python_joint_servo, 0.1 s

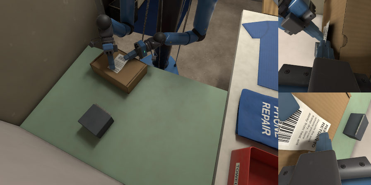R joints -6 8 128 19 -97 -110, 535 -94 96, 55 39 -74, 60 43 67, 0. L joints -38 -18 129 -6 -32 -84, 446 -54 97, 81 -56 -18, -15 10 -98, 0. Torso joints 548. Base. Camera 897 267 702, -41 -23 -88, -44 90 -2
right.servo_j([-0.106, 0.141, 2.233, 0.335, -1.699, -1.922])
right.gripper.move(0.000)
left.servo_j([-0.661, -0.306, 2.250, -0.100, -0.555, -1.473])
left.gripper.move(0.000)
torso.move(0.548)
base.move(0.000, 0.000, 0.000)

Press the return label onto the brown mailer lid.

right.servo_j([-0.106, 0.141, 2.231, 0.334, -1.701, -1.922])
right.gripper.move(0.001)
left.servo_j([-0.661, -0.305, 2.250, -0.100, -0.557, -1.475])
